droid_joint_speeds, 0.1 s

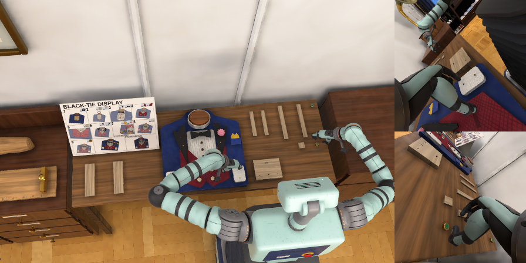R joints 26 61 -20 97 110 -75 -21, 474 -300 904, 3 5 -100, 50 86 6, 16, tips 13 18 91, 14 59 91, 6 36 63. L joints 49 72 -58 126 104 -55 -11, 357 156 927, 0 -1 -100, -14 99 -1, 44, tips 13 -1 104, 13 -78 105, 5 -36 62. Torso joints 280. Base. Camera -231 443 2761, 40 -7 -91, -11 -99 3

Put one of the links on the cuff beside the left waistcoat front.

[-0.04, -0.11, -0.04, -0.10, -0.10, 0.07, -0.13, 0.82, -0.010, -0.013, -0.010, 0.002, -0.019, -0.010, 0.000, 0.000, 0.000, -0.18, 0.66, 0.25, 0.05, 0.20, 0.29, 0.06, 0.45, 0.000, 0.000, 0.000, 0.000, 0.000, 0.000, 0.000, 0.000, 0.000, 0.000, 0.000, 0.000, 0.00]
